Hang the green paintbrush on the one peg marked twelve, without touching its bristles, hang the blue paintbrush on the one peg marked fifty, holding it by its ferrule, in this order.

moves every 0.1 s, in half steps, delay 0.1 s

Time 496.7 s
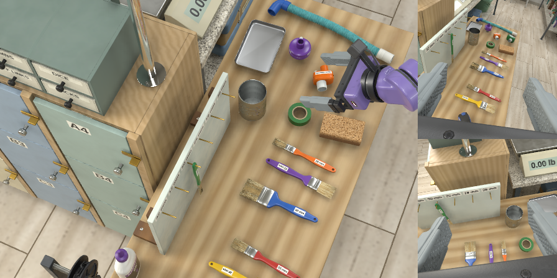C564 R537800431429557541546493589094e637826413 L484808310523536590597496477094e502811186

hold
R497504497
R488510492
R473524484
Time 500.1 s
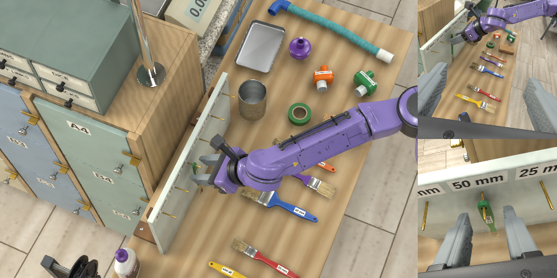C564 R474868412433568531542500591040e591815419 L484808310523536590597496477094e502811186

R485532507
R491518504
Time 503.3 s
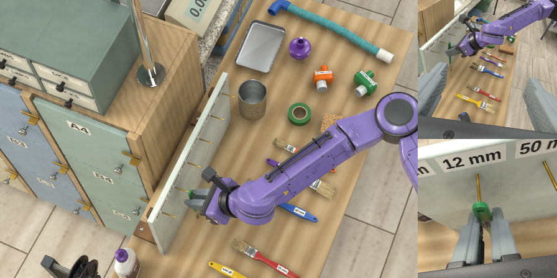C564 R470872396433568531542500591014e580815416 L484808310523536590597496477094e502811186

R478504510501500502500
R478504510
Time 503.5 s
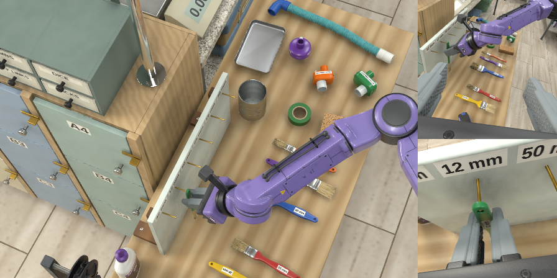C564 R468872397433568531542500591014e579815415 L484808310523536590597496477094e502811186

R478504510
hold
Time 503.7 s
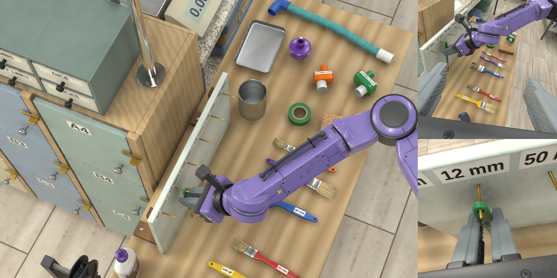C564 R466873398433567531542500591014e578815415 L484808310523536590597496477094e502811186

R491502504500500500525
hold
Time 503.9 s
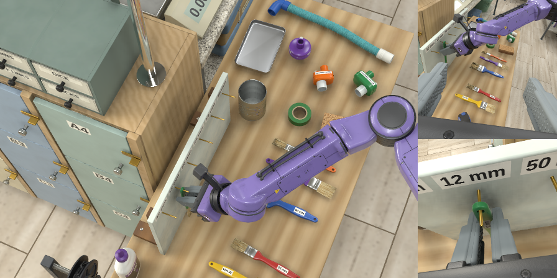C564 R465873399433567531542500591015e577816414 L484808310523536590597496477094e502811186

hold
hold
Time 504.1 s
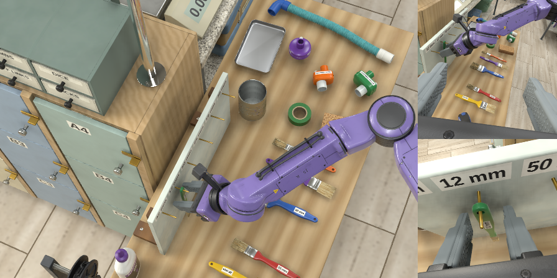C564 R465873399433567531542500591039e576816414 L484808310523536590597496477094e502811186

hold
hold
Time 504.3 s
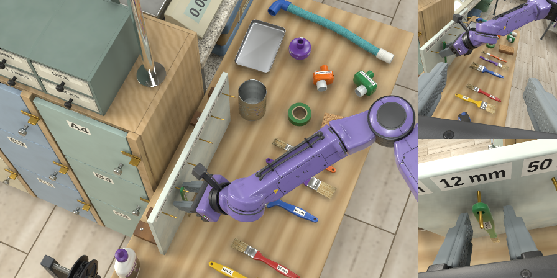C564 R465873399433567531542500591039e576816414 L484808310523536590597496477094e502811186

hold
R508494498
R520486495
R542478491
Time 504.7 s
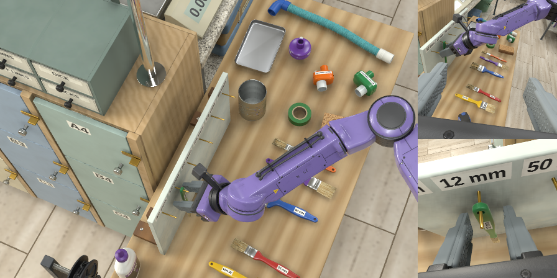C564 R465873399433567531542500591039e576816414 L484808310523536590597496477094e502811186

R566474489
R594480489499500498500
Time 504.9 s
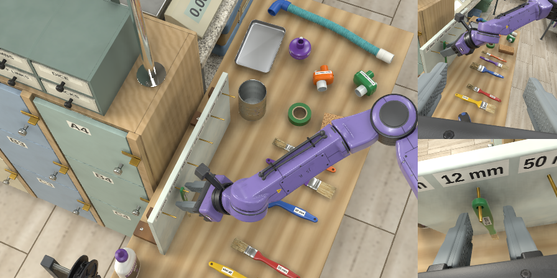C564 R467871398433567531542500591039e578815415 L484808310523536590597496477094e502811186

R617492496498502496510
R633510502497504493500
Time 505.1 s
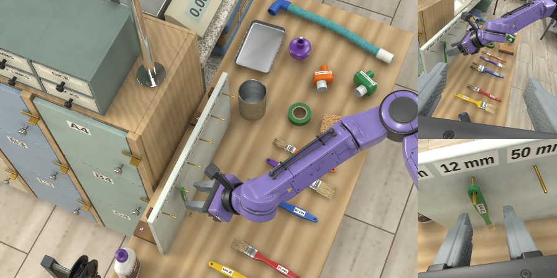C564 R471870397433567531542500591039e584814417 L484808310523536590597496477094e502811186

R641528510497504493515
R644546515496504491500
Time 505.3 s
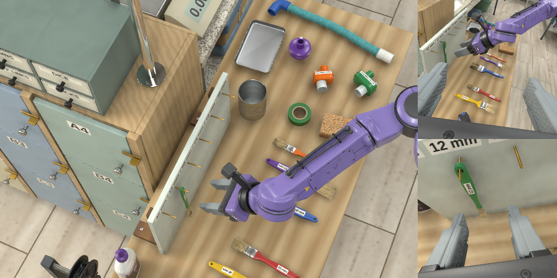C564 R483869397434568531543500590049e592814419 L484808310523536590597496476094e502811186

R640558521496504491510
R633572526495504489500
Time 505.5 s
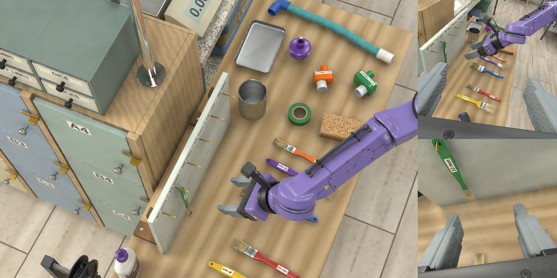C564 R494872398436570531543500590063e602816420 L484808310523536590597496476094e502811186

R627584532495504489500
R612596536495506489500
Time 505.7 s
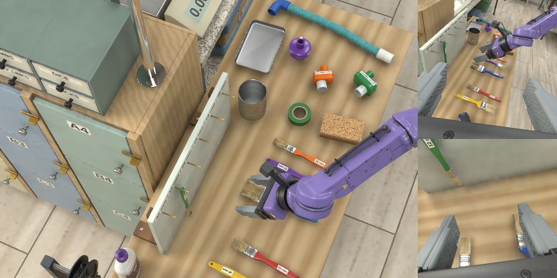C564 R505877400437572531544500590073e612820420 L484808310523536590597496476094e502811186

R594604540495506489500
R562604539
